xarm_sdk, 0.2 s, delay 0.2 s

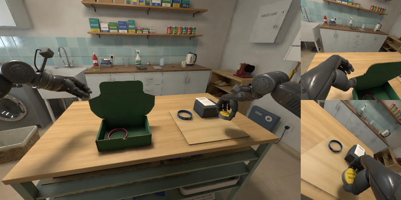R 629 -407 120, 1 0 -100, 99 11 1, 48, tips 16 14 124, 22 75 126, 3 77 126, -13 70 122, -28 71 109. L 682 246 218, 14 -69 -71, -98 -20 0, 20, tips 15 -29 124, 21 -64 126, 4 -64 125, -12 -65 122, -28 -67 110. Base. Head -4 16. Camera 185 -7 429, 89 -7 -45, -7 -100 1
right.set_servo_cartesian([629.4, -406.6, 120.3, 179.7, 0.2, 96.5])
right.set_gripper_position(421)
right.move_thumb(15.6, 13.8, 124.4)
right.move_index(21.8, 75.4, 125.7)
right.move_middle(3.5, 77.3, 125.7)
right.move_ring(-12.7, 69.8, 121.7)
right.move_little(-28.0, 70.5, 109.2)
left.set_servo_cartesian([681.6, 246.4, 218.0, 179.9, -45.2, -78.4])
left.set_gripper_position(180)
left.move_thumb(14.6, -28.8, 124.2)
left.move_index(21.0, -64.2, 125.5)
left.move_middle(4.1, -64.2, 124.9)
left.move_ring(-12.4, -65.3, 121.7)
left.move_little(-27.7, -66.5, 109.6)
base.move(0.0, 0.0, 0.0)
head.move(-3.9, 16.0)

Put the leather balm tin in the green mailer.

right.set_servo_cartesian([629.1, -303.5, 117.6, 179.8, 0.3, 96.5])
right.set_gripper_position(286)
right.move_thumb(16.0, 38.8, 119.4)
right.move_index(21.0, 62.1, 123.0)
right.move_middle(4.0, 67.7, 123.7)
right.move_ring(-12.2, 67.4, 121.2)
right.move_little(-27.9, 70.4, 109.1)
left.set_servo_cartesian([681.9, 246.5, 217.8, 179.9, -45.2, -78.4])
left.set_gripper_position(184)
left.move_thumb(14.6, -28.1, 124.1)
left.move_index(20.9, -64.4, 125.6)
left.move_middle(4.1, -63.8, 124.8)
left.move_ring(-12.4, -65.2, 121.7)
left.move_little(-27.6, -66.4, 109.5)
